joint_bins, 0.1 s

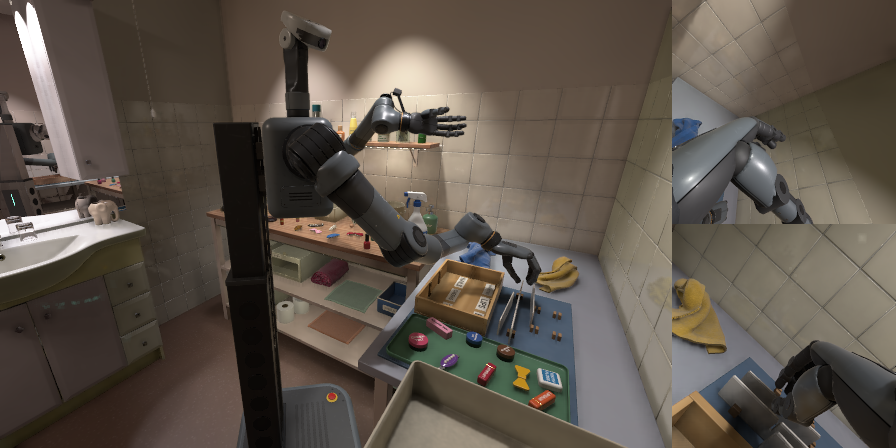R joints 40 11 -47 59 -21 -74 89, 711 -132 97, 25 -23 -94, 79 -52 34, 12, tips 17 32 124, 25 61 125, 6 61 125, -14 62 121. L joints 39 62 -10 137 -146 64 -21, 532 66 567, 59 -79 14, -79 -54 30, 96, tips 17 13 122, 29 -106 123, 6 -107 125, -18 -107 121. Torso joints 763. Base. Camera 32 -875 552, 13 94 -32, 99 -14 -1

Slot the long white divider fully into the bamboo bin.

128 127 127 124 127 131 130 33 128 128 128 128 128 128 128 128 128 128 128 128 128 128 128 128 128 128 128 255 128 128 128 128 128 128 128 128 128 128 128 128 128 128 128 128
